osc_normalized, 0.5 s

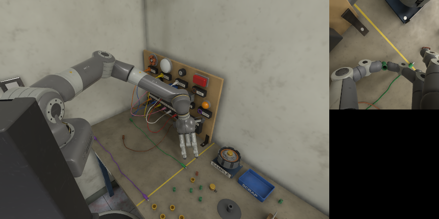R 325 -520 74, -12 -23 -97, -98 16 9, 8, tips 0 -16 157, 30 94 176, 0 15 159, -30 94 176. Base. Camera -367 -329 798, 82 -6 -58, -7 -100 0

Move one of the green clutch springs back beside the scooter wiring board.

[0.522, 0.111, -0.201, 0.056, 0.025, -0.314, 1.00, 0.000, 0.000, 0.000, 0.000, 0.000, 0.000, 0.000, 0.000, 0.000, 0.000, 0.000, 0.000, 0.000, 0.000, 0.000]
